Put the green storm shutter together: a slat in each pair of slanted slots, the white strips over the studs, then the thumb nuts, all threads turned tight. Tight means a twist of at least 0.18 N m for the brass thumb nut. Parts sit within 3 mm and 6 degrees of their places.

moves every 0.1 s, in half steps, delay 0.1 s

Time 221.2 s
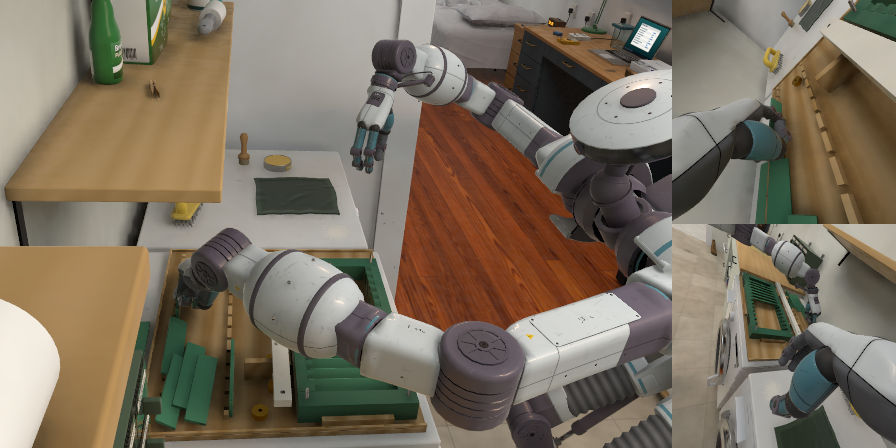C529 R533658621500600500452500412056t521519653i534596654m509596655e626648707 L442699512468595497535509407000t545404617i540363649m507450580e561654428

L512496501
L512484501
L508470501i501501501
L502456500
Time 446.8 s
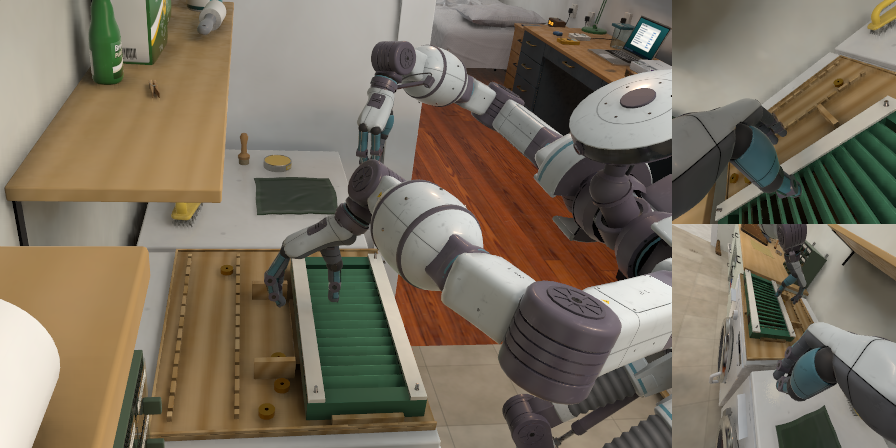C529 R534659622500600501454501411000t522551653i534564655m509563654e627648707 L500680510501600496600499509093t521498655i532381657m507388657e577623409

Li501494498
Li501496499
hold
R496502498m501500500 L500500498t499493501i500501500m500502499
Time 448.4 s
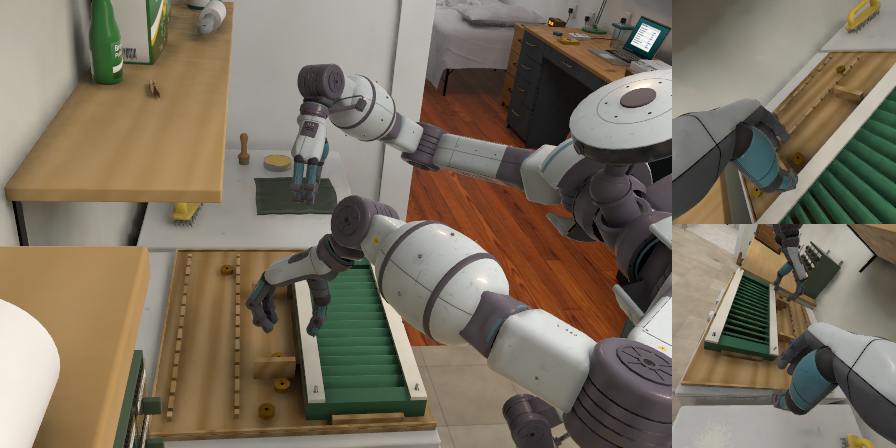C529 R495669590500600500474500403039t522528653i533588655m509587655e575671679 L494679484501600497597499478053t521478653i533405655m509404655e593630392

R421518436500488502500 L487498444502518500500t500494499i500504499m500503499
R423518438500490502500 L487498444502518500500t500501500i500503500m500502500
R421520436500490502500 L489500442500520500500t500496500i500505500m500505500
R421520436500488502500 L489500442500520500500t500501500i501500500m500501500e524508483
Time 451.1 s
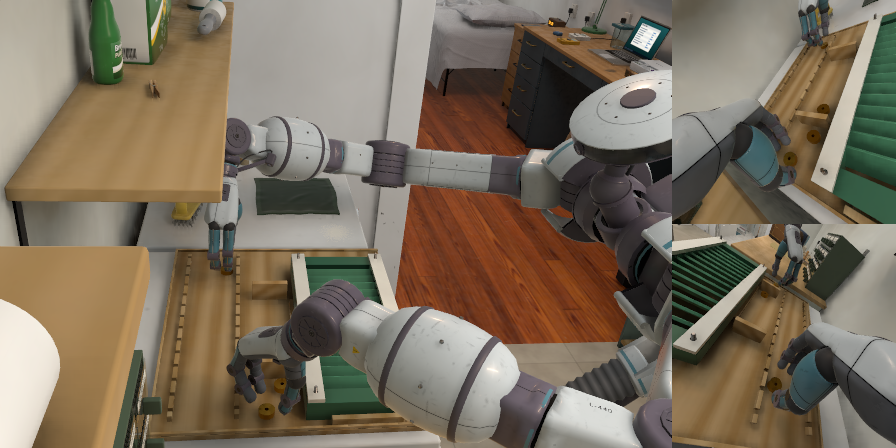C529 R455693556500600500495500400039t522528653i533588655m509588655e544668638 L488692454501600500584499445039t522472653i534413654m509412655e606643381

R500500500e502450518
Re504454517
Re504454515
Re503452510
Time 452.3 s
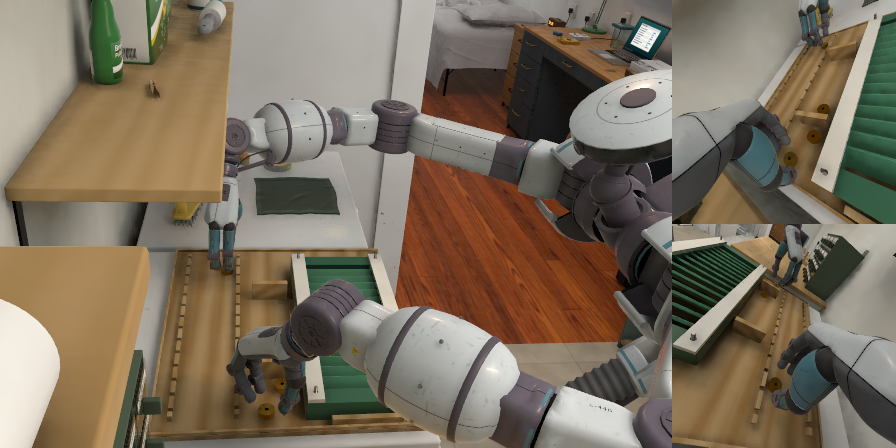C529 R455692556499600500495500400039t522528653i533588655m509588655e546645644 L488692454501600500584499445039t522472653i534413654m509412655e606643381

R504516502 L502514502
R502520502 L500518502
R500518500 L500518500
R500512500 L500514500
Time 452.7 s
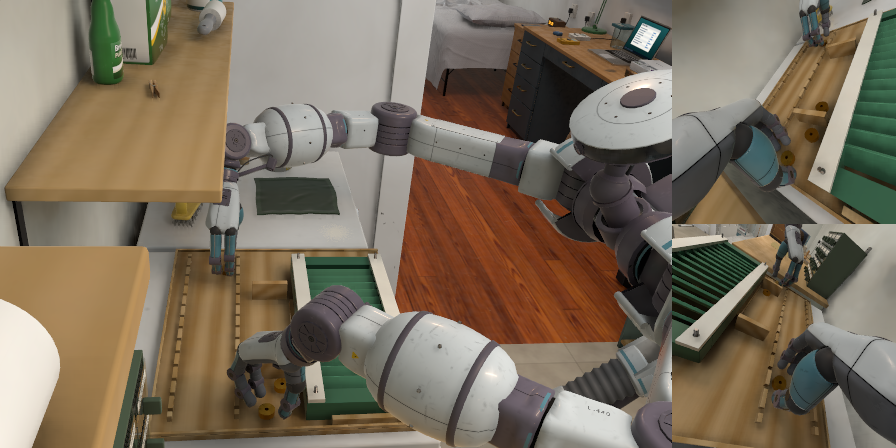C529 R456696557500600500495500400039t522528653i533588655m509588655e546646645 L488695454501600500584499445039t522472653i534413654m509412655e606644381

hold
R500502500 L500502500
R500504500 L500502500
L500504500
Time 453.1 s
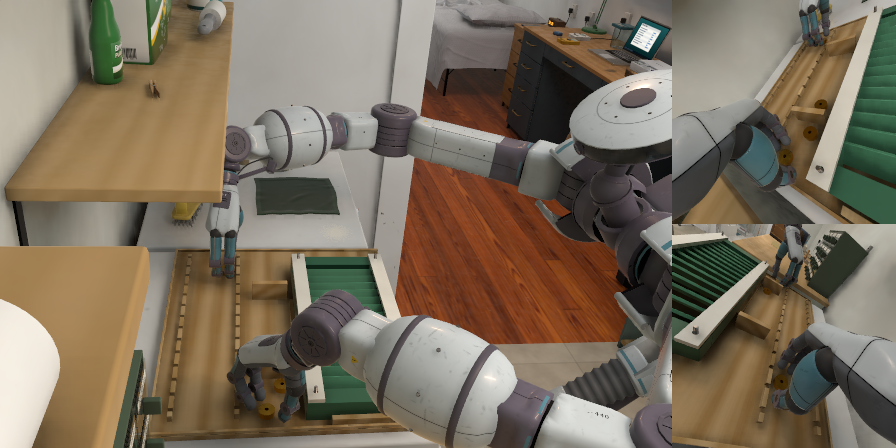C529 R456697556500600500495500400039t522528653i533588655m509588655e546647645 L488696454501600500584499445039t522472653i534413654m509412655e606645381

R500504500 L500504500
L500504500
R500502500
hold
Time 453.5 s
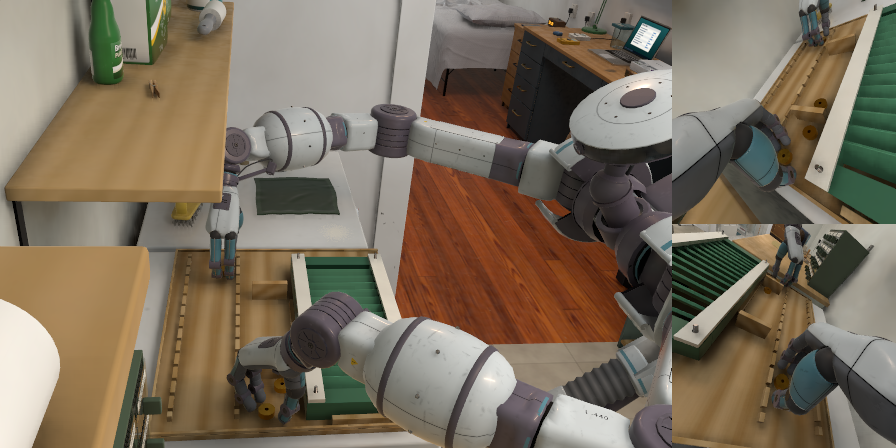C529 R456698556500600500495500400039t522528653i533588655m509588655e546648645 L488697454501600500584499445039t522472653i534413654m509412655e606645381

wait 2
R500502500
L500502500
R500502500 L500504500
R500502500 L500504500
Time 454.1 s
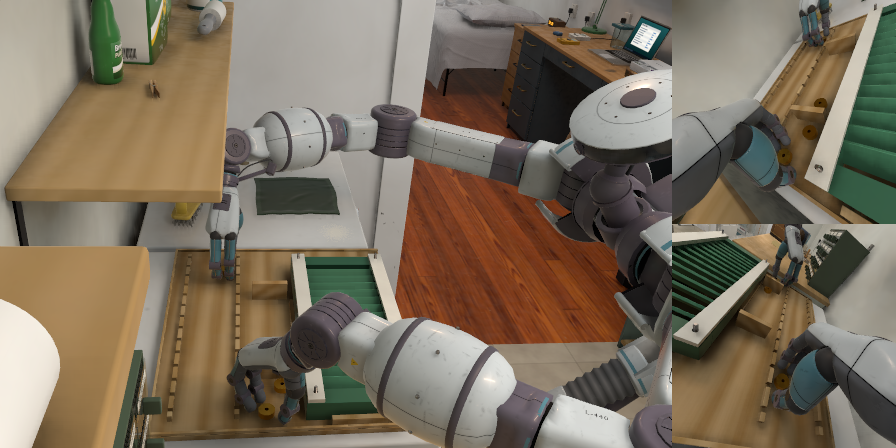C529 R456698557500600500495500400039t522528653i533588655m509588655e546648645 L488697454501600500584499445039t522472653i534413654m509412655e606645381

hold
R500502500
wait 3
L500502500
R500502500
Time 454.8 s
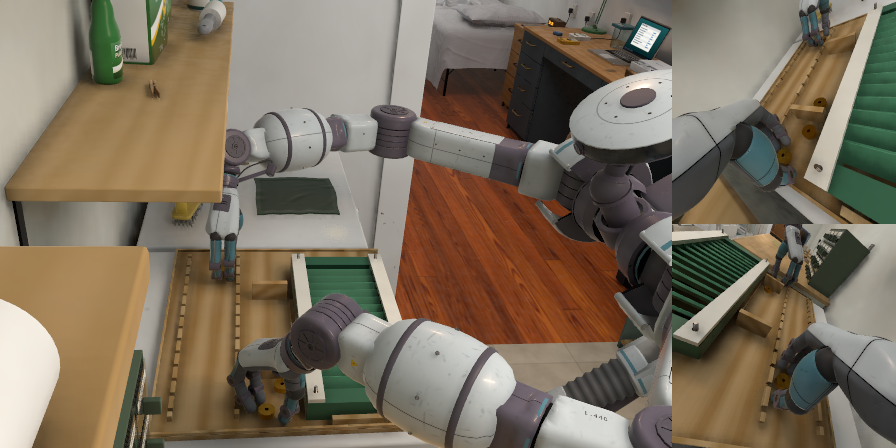C529 R456699556500600500495500400039t522528653i533588655m509588655e546648645 L488698454501600500584499445039t522472653i534413654m509412655e606645381

L500504500
R500504500
L500504500
hold
R500502500
Li500499500
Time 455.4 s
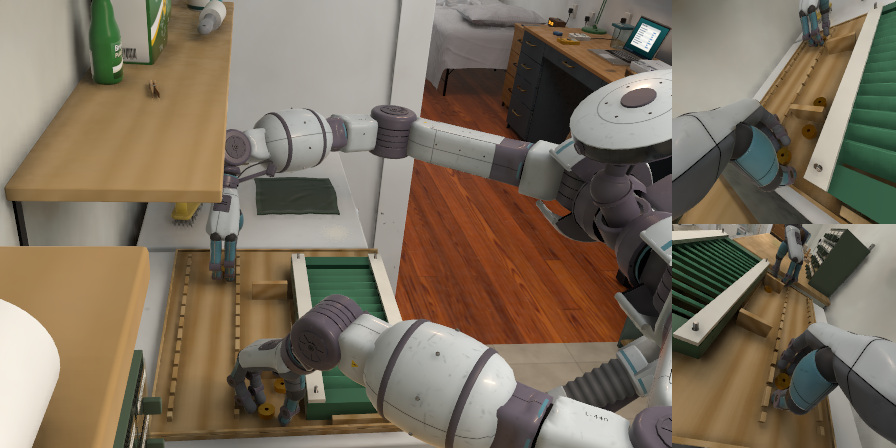C529 R456699556500600500495500400039t521528653i533588655m509588655e546648645 L488698454500600500584500445039t522472653i534413654m509413654e606646381

Li500499501
Rt500504500i500497500m500497500 Lt500497500i500501500m500503500
Rt500507500i500494500m500493500 L500502500t500494500i500505500m500506500
Rt500511500i500491500m500490500 Lt500491500i500509500m500509500
Rt500506500i500495500m500495500 Lt500491500i500510500m500505500
Rt500506500i500495500m500495500 Lt500497500i500505500m500505500
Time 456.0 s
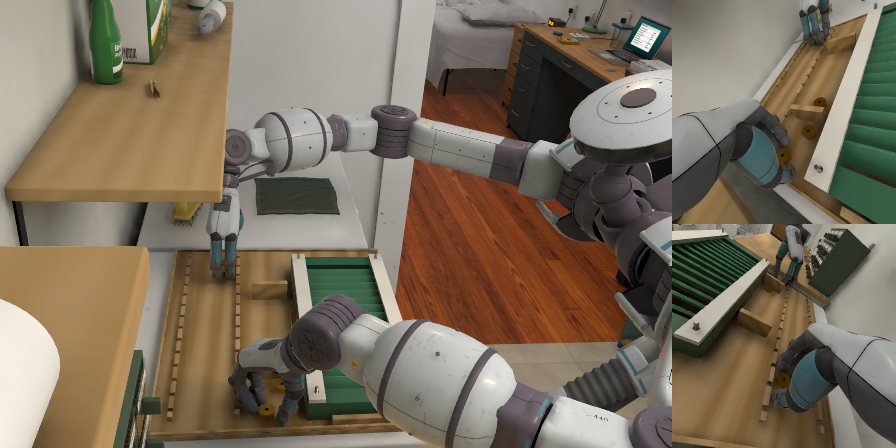C529 R456699557500600500495500400029t521532654i533583655m509581655e546648645 L488698454500600500584500445029t522467653i534416655m509418655e606646381

R500502498t500502499i500499500m500499499 Lt500502500m500501500
Rt501509498i500496499m500495499 Lt500495498i500503499m500505498
Rt502515496i499494498m500493497 Lt501485496i499507498m500508497
Rt502517495i499492498m499492497 Lt502478493i498511496m500511495
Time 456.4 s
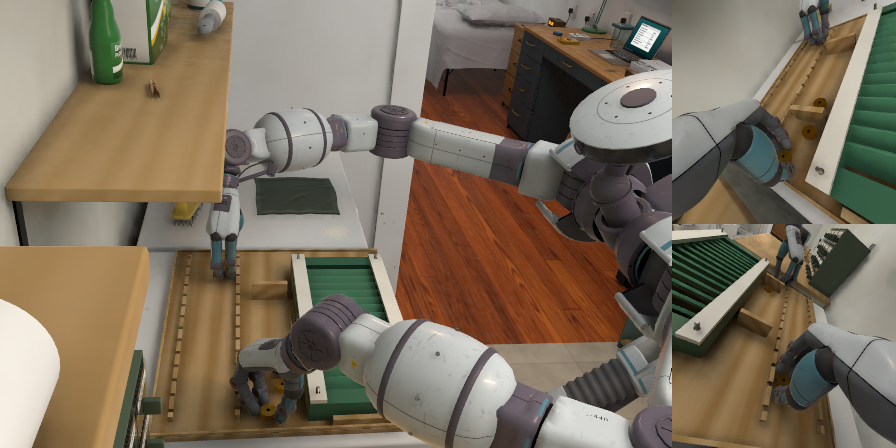C529 R456699557500600500495500400022t521536653i533578655m509578654e546648645 L488698454500600500584500445023t522464653i534421655m509421655e606646381

hold
Lt501481494i499509497m499512495
Rt501513497 Lt500486496i499506498m499510496
Lt500488497i499505499m499509497
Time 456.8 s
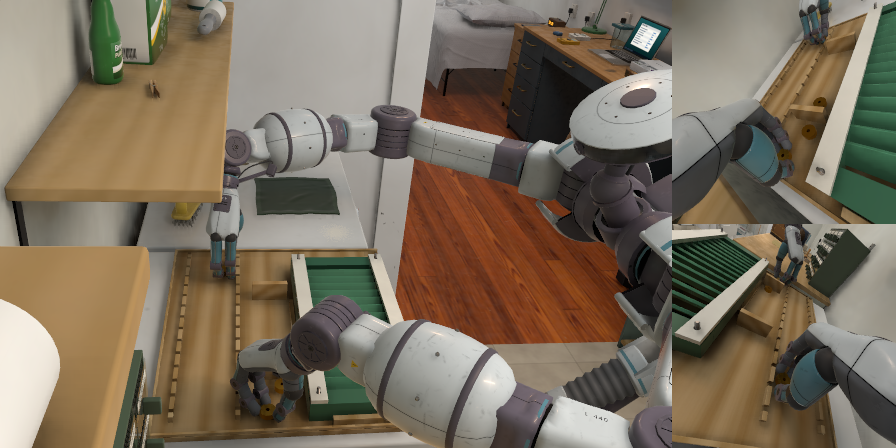C529 R456699556500600500495500400018t522539653i533578655m508577654e546648645 L488698454501600500584500445017t523461652i533424653m509421654e606646381

hold
Rt500512497i499494498 Lt500489497i499504499m500508497
Rt500511497m500494498 Lt500490497m500507498
R500490500t500510497i499495498 L500490500
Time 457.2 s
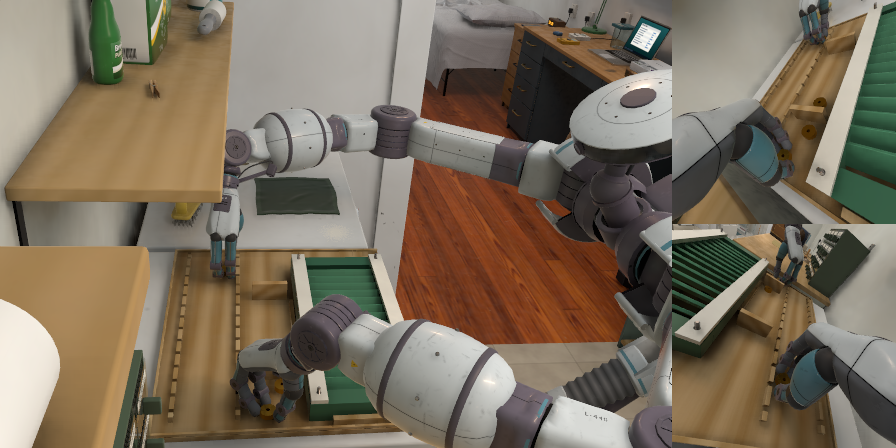C529 R456699556500600500495500400018t521538653i533577654m508577654e546649645 L488698454501600500584499445018t522461652i533424654m508422654e606646381

R500466500 L500466500t499490497
R504438500 L504438500i500503499
R514418502500504500500t501511497i500495499e509462511 L518418502500504502500
R534424504500510500500t501512497e518458530 L539424507500508502500
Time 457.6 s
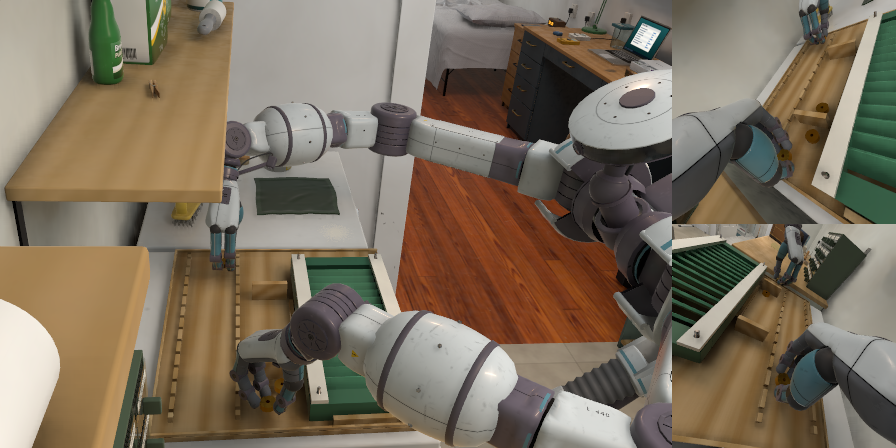C529 R456692556500600500495500400019t521538653i533577654m508577654e546646645 L488691454501600500584499445018t522462652i533424654m508422655e606644381

R564456504500524500500e542470568 L571456513500516500500t500489497i499504499m500508497
R588486507500534500500e560480590 L583488514500522498500t501487497i499505499e550498474
R598498508500536500500t501511497e567486593 L569504510500520498500t501485496i499506499m500510496
R600498506498536500500e567482583 L543506507500512498500
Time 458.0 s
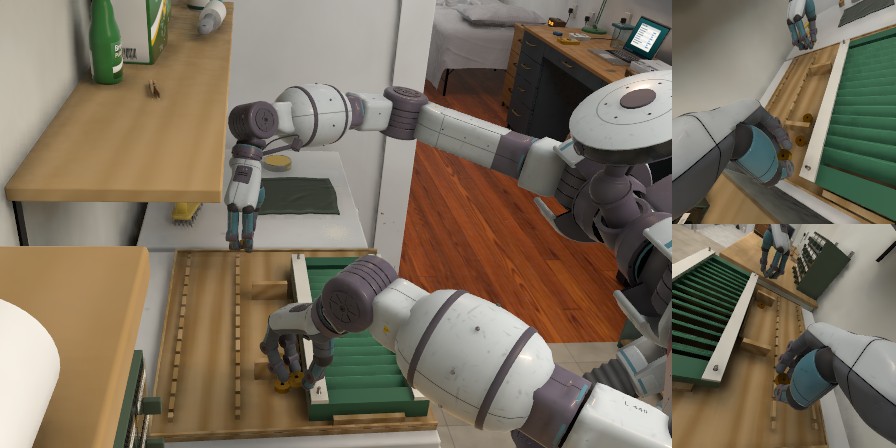C529 R468682557500600501478501402018t521538653i534577654m508577654e554639658 L501681456500600500577500437018t522462652i533424654m509422655e614641377

R598502506498536498500e564484572 L520508502500506498500t501486496i499505498m500509496
R588502507498534498500t501510498e555484559 Lt500487496i499504498
R566508504498526498500 Lt500488497m500508497
R540508503498518500500 Li499504499
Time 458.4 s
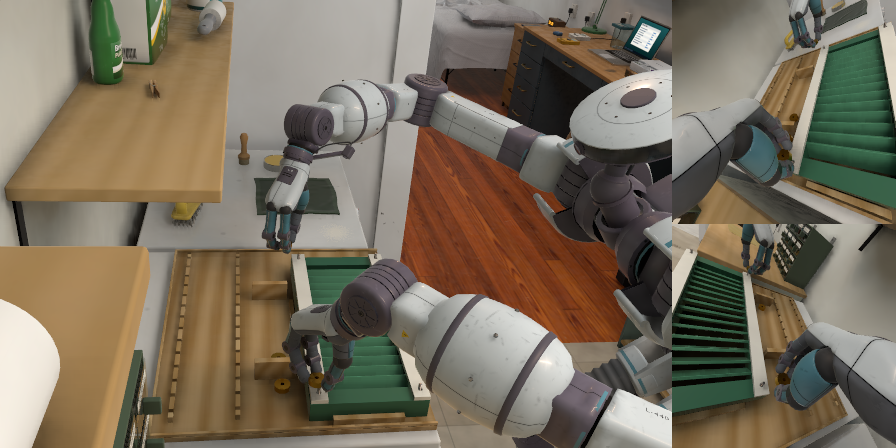C529 R489682559500600500453500412019t521538653i534577654m508577654e568635673 L507682457500600500573500432018t522461652i534425654m509422654e618642375

R516504500m500495498
Rt501509498i499496499 Lt501487496
L500500500
R500502500500500498500t501508498m500496499
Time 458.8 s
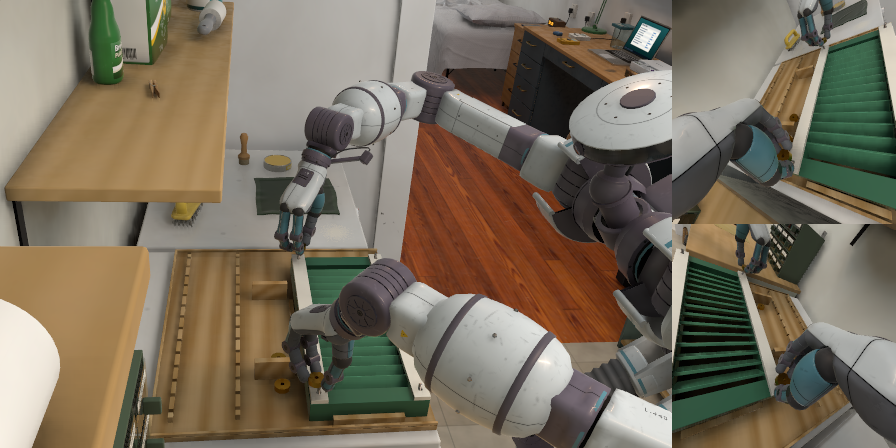C529 R495683559499600499446499416019t521538653i534577654m509577654e571635677 L507682457500600500573500432018t522462653i533424654m509422655e618642375

R500500502 Lt500489497
Ri499497499
hold
Rt501507498m500496498
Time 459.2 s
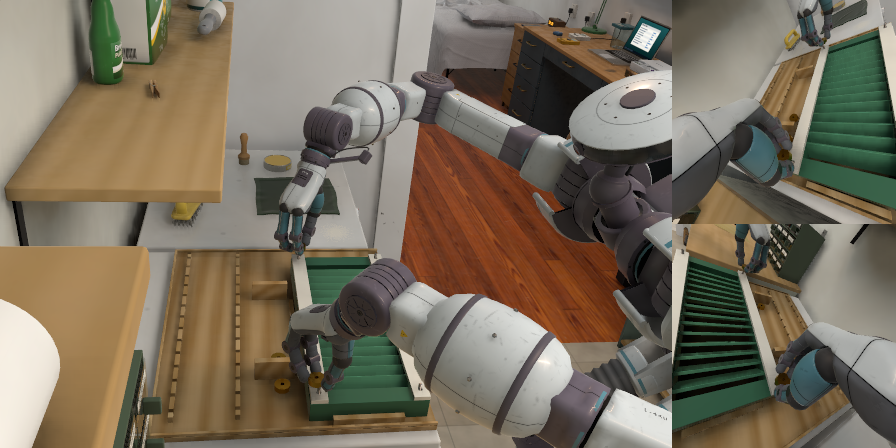C529 R494683559500600499446500416019t521537653i533577654m509577655e571635677 L507682457500600500573500432018t522462652i533424654m509422655e618642375

L502500500
L508502499
Rt501509498i500496499m500495498 L510502499
Rt501511497i500495498
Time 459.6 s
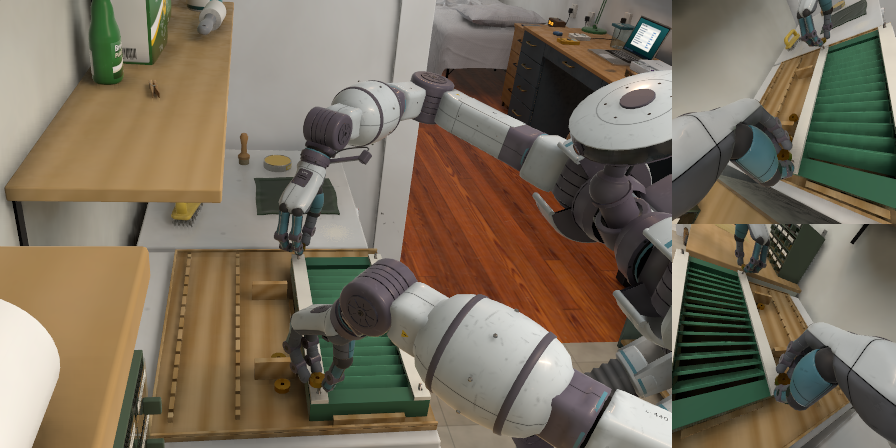C529 R494683559500600499446500416019t521537653i533577654m509577654e571635677 L508682457500600500573500432018t522462652i533424654m509422655e618642375

hold
Rm500494498
Rt501512497i499494499
Rt501513497m500493498
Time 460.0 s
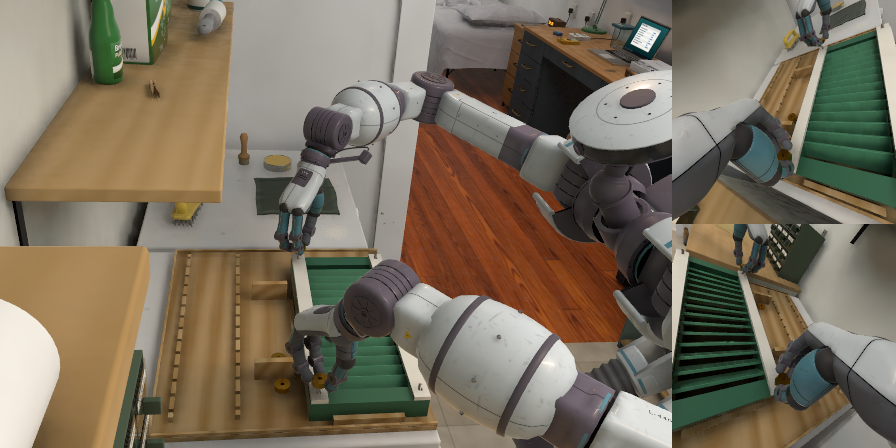C529 R494683559500600499446500416019t521538653i534577654m509577654e571635677 L508683457500600500573500432018t522462652i533424654m509422655e619642375

L502502500
Rt501512497 L502504500
Rt501510497i499495498m499494497 L502506498
Rt501509498m499495498 L502506498
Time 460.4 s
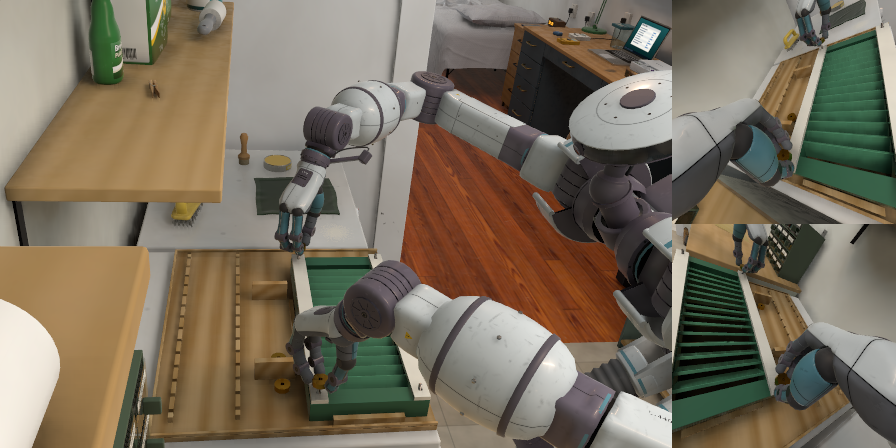C529 R494683559500600499446500416018t521538653i534577654m510577655e571635677 L509683457500600500573500432018t522462652i533424654m509422655e619642375

Rt501508498i499496499 L500506500
Rt501509498 L500506500
Rt501510498 L498506500
L496506502
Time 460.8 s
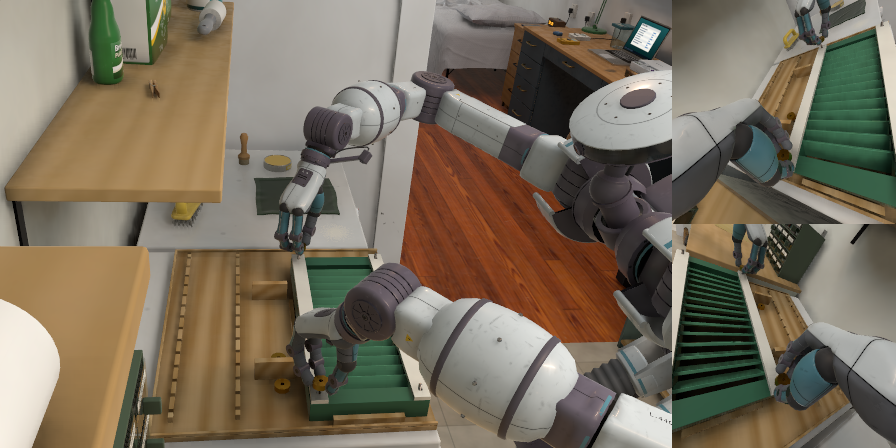C529 R495683559500600499446500416019t521537653i534577654m509577654e571635677 L509684457500600500573500432018t522462652i533424654m509422654e619642374

L496504502
Rt501508498 L496506500
Rt501507498m500496498 L500504500
hold
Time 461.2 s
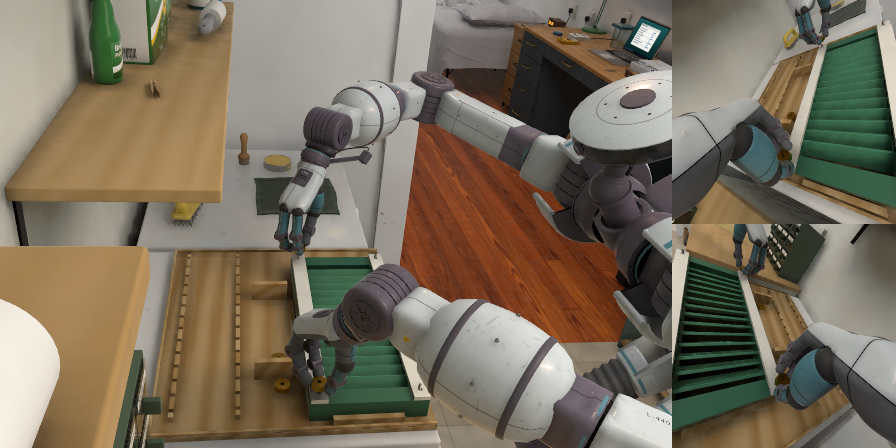C529 R494683559500600499446500416019t521537653i534577655m509577655e571635677 L508685457500600500573500432018t522462652i533425654m509422654e619643375

Ri499497499 L502502500
L502504500
Rt501509498i499496499 L500506500
Rt501510498 L500504500
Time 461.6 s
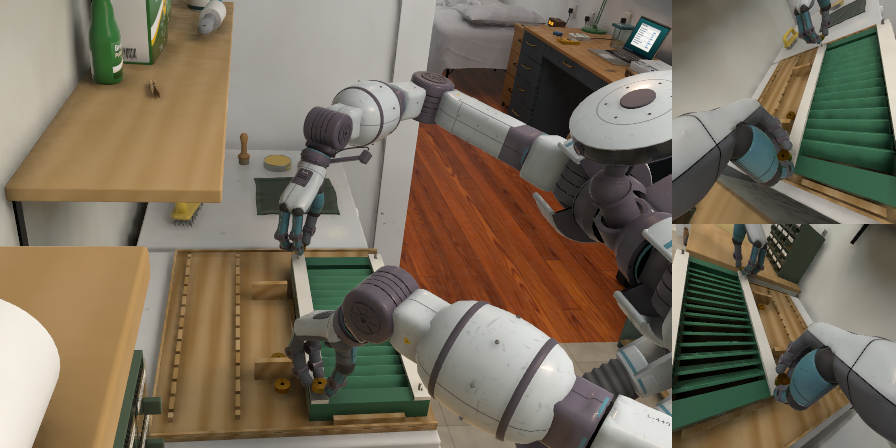C529 R494683559500600499446500416019t521537653i533577654m509577654e571635677 L508685457500600500573500432018t522462652i533425654m509422654e619643375

Rm500495498 Lt501488497i500503499
L502500500
hold
Rt501509498
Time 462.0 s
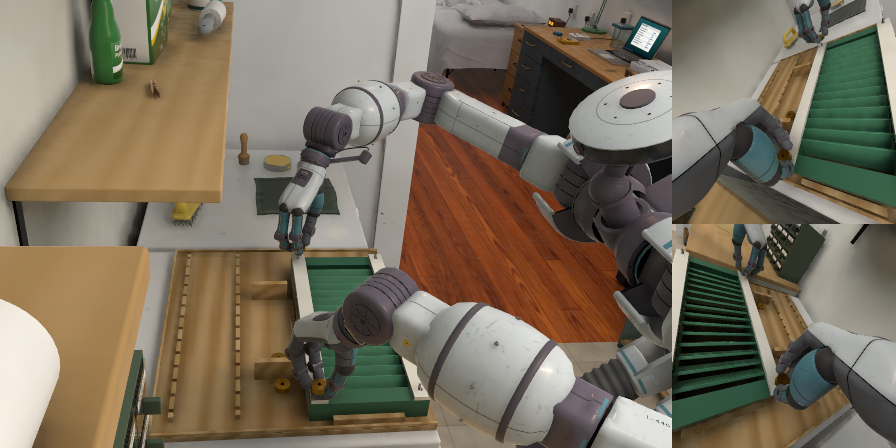C529 R494683559500600499446500416019t521537653i533577655m509577654e571635677 L508686457500600500573500432018t522462653i534425654m509422654e619643375

R500500498t500508498m500496498
R503502494
R503504494
R502506496t501508498m500496499
R500506498
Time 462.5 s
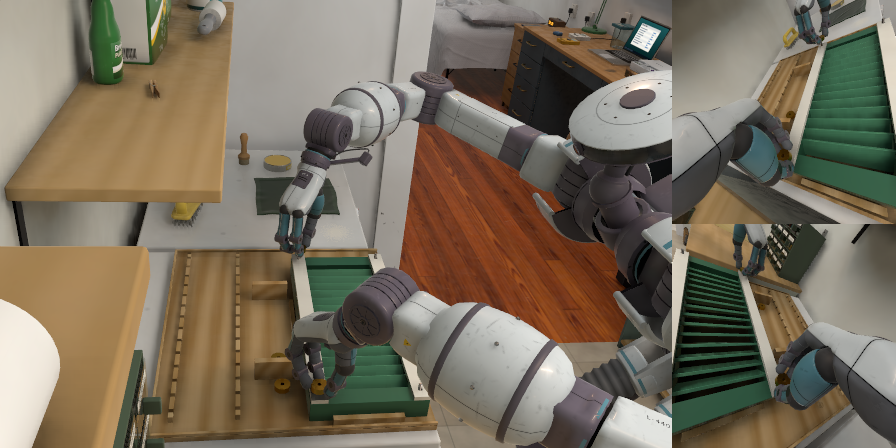C529 R495684558500600499446500416019t521537653i533577655m509577654e571635676 L508686457500600500573500432018t522462653i534425654m509422654e619643375

R500504500
R500504500
R500504500
R498506500
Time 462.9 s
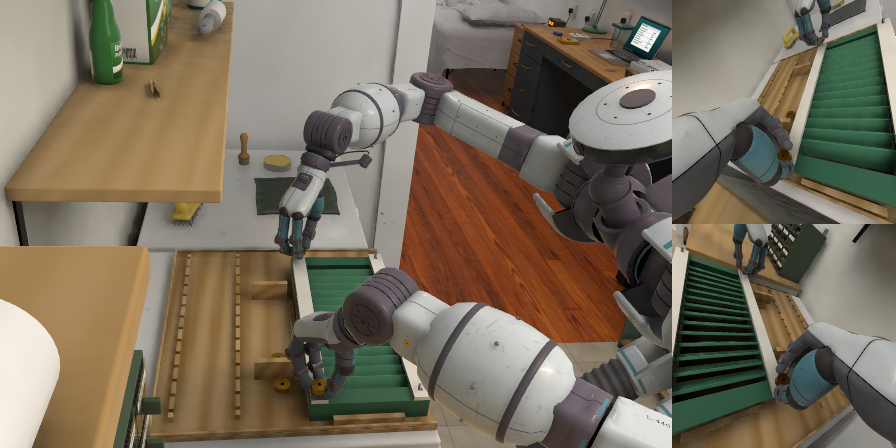C529 R495685558500600499446500416019t521537653i533577655m509577654e571636676 L508686457500600500573500432018t522462653i534425654m509422654e619643375

R496504500t501507498
hold
R502502500
R504504500t501509498
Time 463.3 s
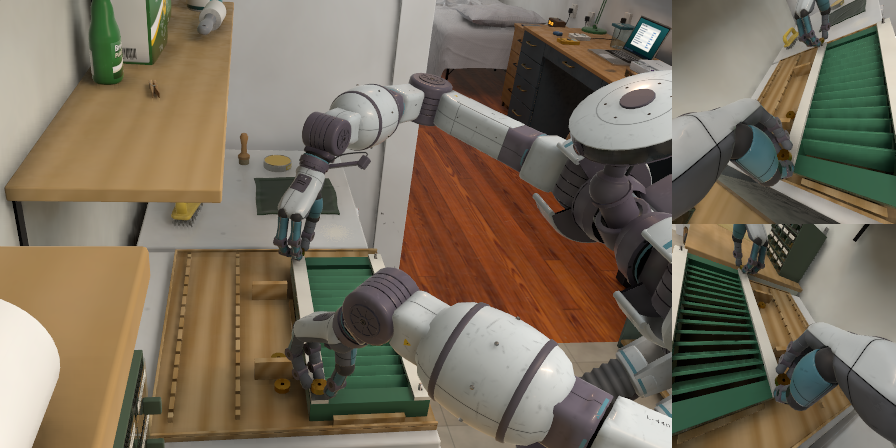C529 R494685558500600499446500416019t521537653i533577655m509577654e570636676 L508686457500600500573500432018t522462653i534425654m509422654e619643375

R502504500m499495498
R500504500t501510498i500496498
R500506500
hold
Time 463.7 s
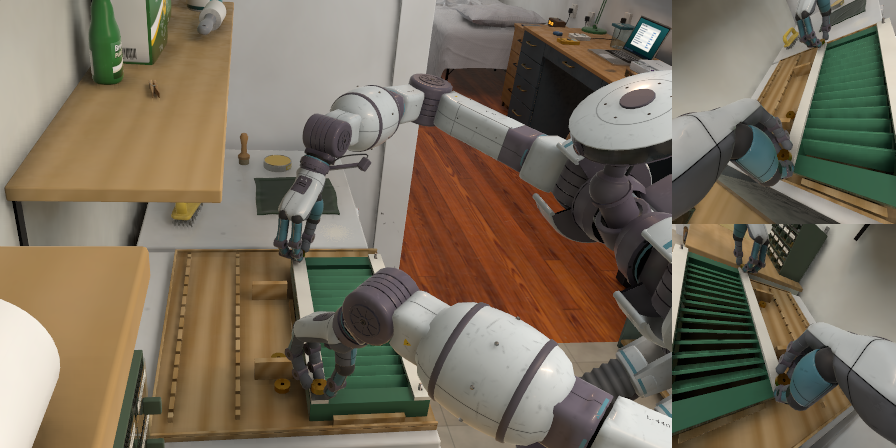C529 R494687558500600499446500416019t521537653i533576654m509576654e571636676 L508686457500600500573500432018t522462653i534425654m509422654e619643375

Rt501511498i499495499
Rt501511497m500495498
hold
Lt502488497m499509496
Rt501510498i499496499
Rm500496499 L500500500500502500500
R500502500502506500500 L500500500500508500500
R500502498500520500500 L500500500500520500500
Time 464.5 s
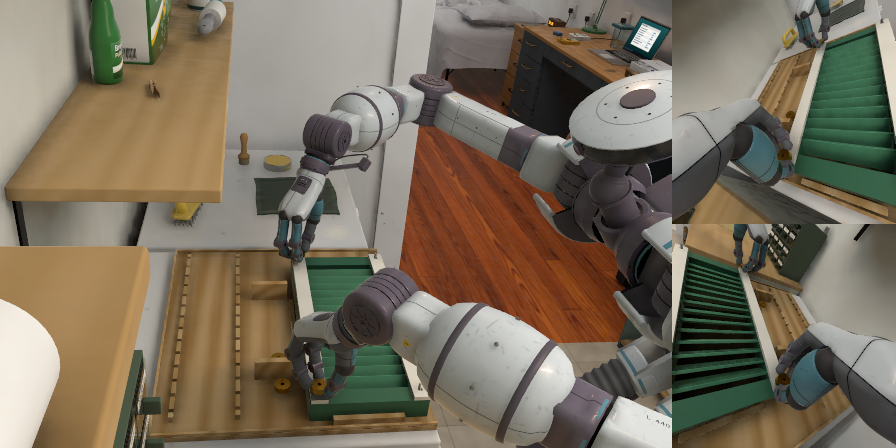C529 R494687558500600499445500416019t521537653i533576654m509576654e571636676 L508686457500600500572500431018t522462653i534425654m508422654e619643375

R500502498500536500500 L500500500500536500500
R500502498500554500500t502508498 L500500502500554500500
R500500498500568500500i500497499m500496499e497476492 L500500502500566498500e459508519
R500502498500574502500t502507499 L498500502500572498500
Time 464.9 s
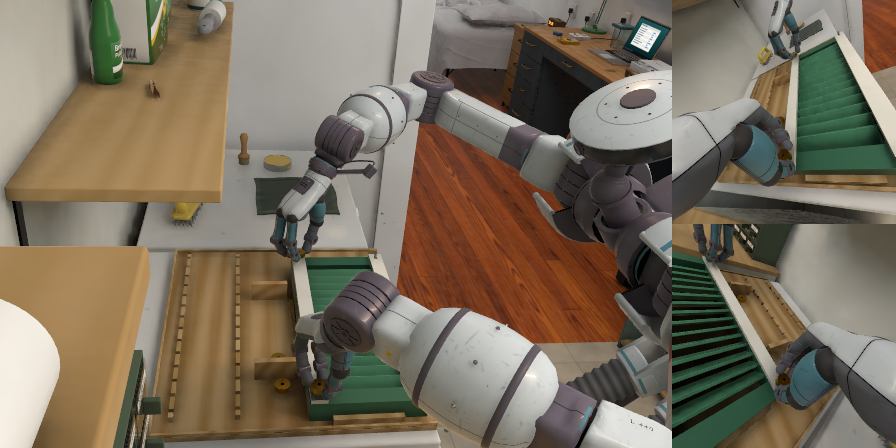C529 R494687558500600500422500438019t520537653i533576654m509577654e571635676 L508686457499600500547500412018t523462653i534425654m508422654e616645376

R502502498502574502500e477472471 L498500502500574498500
R502502498502576500500 L498500502500574498500t499487496
R502502496500576500500i499498499m500497498 L498500502498576498500e430502544
R502502496500576502500t503505498 L498500502498576498500
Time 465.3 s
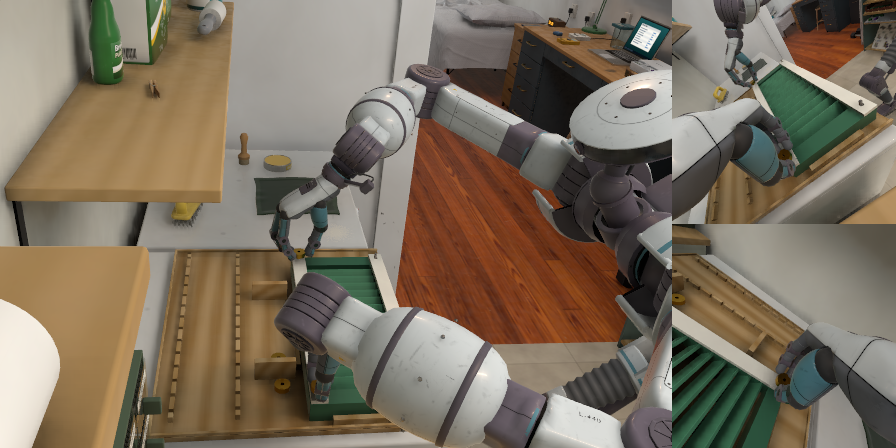C529 R494687558500600500401500489019t520537654i534576654m509577655e567629671 L508686456499600501494501400018t524462653i534425654m508423654e603648382

R502502498502570502500t503505499m500497499e455476436 L498500504498570498500
R500502496504556500500t503505499m500495499 L498500504498554498500e453496537
R502502496502538500500t503509498i500496499m500494498 L500500504498536500500t497486496
R502502498502518500500t503511497i499494499m500492497 L500500504498518500500
